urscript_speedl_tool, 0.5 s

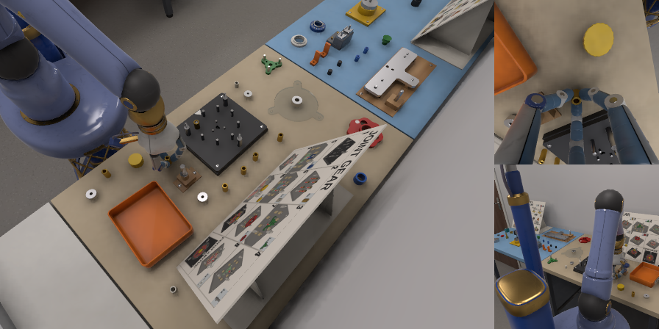R -186 645 361, -1 100 0, 21 0 98, 10, tips 0 -14 146, 12 6 146, -10 6 146. Base. Camera 1517, 3 88 47, 100 -3 0

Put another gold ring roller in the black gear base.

speedl(in_tool([-0.054, 0.034, -0.074, 0.00, 0.00, 0.27]), a=5)
rq_move(255)
set_thumb([0.000, 0.000, 0.000])
set_index([0.001, 0.002, 0.000])
set_middle([0.000, 0.000, 0.000])
set_base([0.000, 0.000, 0.000])
